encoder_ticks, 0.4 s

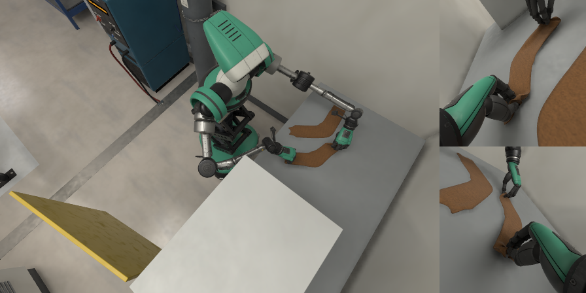R joints 61 48 -64 120 40 -58 36, 511 -53 832, 14 9 -99, 82 54 16, 0, tips 16 44 122, 22 55 126, 5 53 126, -13 47 122, -28 49 109. L joints 78 20 -43 35 82 -79 -71, 677 187 815, 0 -2 -100, -28 96 -2, 0, tips 16 -42 122, 20 -57 125, 3 -56 124, -13 -53 122, -28 -54 109. Torso joints 190. Base. Camera 539 -602 1993, -30 28 -91, 76 65 -5
2741,2593,1325,3408,2498,1384,2456,0,16,44,122,22,55,126,5,53,126,-13,47,122,-28,49,109,2938,2277,1563,2450,2981,1148,1238,0,16,-42,122,20,-57,125,3,-56,124,-13,-53,122,-28,-54,109,190,0,0,2048

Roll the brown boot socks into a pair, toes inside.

2763,2567,1328,3408,2510,1347,2460,0,21,80,99,19,29,112,5,39,118,-13,48,122,-28,49,109,2912,2326,1598,2522,3012,1130,1250,0,21,-78,100,19,-33,114,4,-44,119,-13,-51,122,-28,-53,109,190,0,0,2048
